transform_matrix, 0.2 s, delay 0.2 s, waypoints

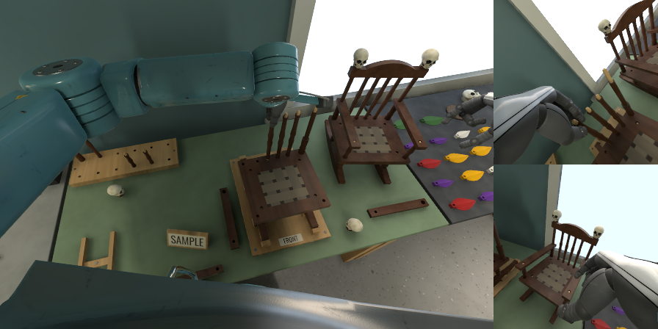R 525 -444 1048, -8 42 -90, 98 18 -1, 39, tips 15 9 124, 15 84 125, 6 44 75. L 505 -8 1061, 1 -3 -100, -100 -10 -1, 6, tips 15 -34 124, 24 -55 126, 7 -55 125. Base. Camera 106 8 1459, 55 6 -84, 12 -99 0
right matrix: -0.161 0.983 -0.084 0.525 0.890 0.182 0.417 -0.444 0.426 -0.008 -0.905 1.048; gripper: 0.039; thumb: 0.015 0.009 0.124; index: 0.015 0.084 0.125; middle: 0.006 0.044 0.075
left matrix: 0.097 -0.995 0.014 0.505 -0.995 -0.097 -0.025 -0.008 0.026 -0.012 -1.000 1.061; gripper: 0.006; thumb: 0.015 -0.034 0.124; index: 0.024 -0.055 0.126; middle: 0.007 -0.055 0.125
base: 0.000 0.000 0.000

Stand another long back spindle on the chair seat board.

right matrix: -0.165 0.983 -0.078 0.525 0.893 0.182 0.413 -0.444 0.420 -0.001 -0.908 1.048; gripper: 0.040; index: 0.015 0.083 0.125
left matrix: 0.097 -0.995 0.013 0.505 -0.995 -0.098 -0.025 -0.008 0.026 -0.011 -1.000 1.051; gripper: 0.003; thumb: 0.016 -0.036 0.123; index: 0.023 -0.054 0.125; middle: 0.007 -0.054 0.125
